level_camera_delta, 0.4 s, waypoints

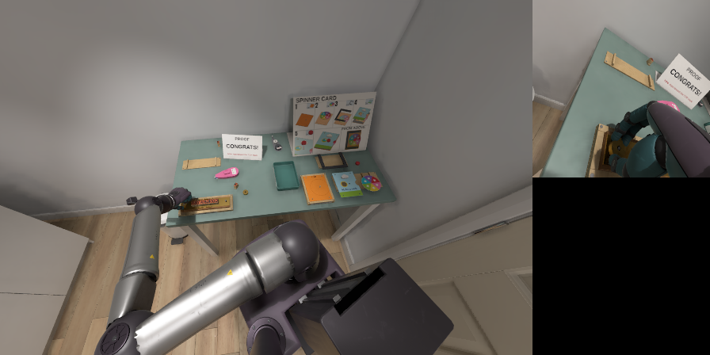R -364 748 364, 0 100 0, 16 0 99, 16, tips 14 31 124, 25 61 125, 6 63 125, -10 43 56, -22 41 51. Base. Head -32 56. Camera 791, 0 83 56, 100 0 0

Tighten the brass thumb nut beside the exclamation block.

R501499499500506500485t507521493i497490496m500488495r500500500l500500500 B500500500
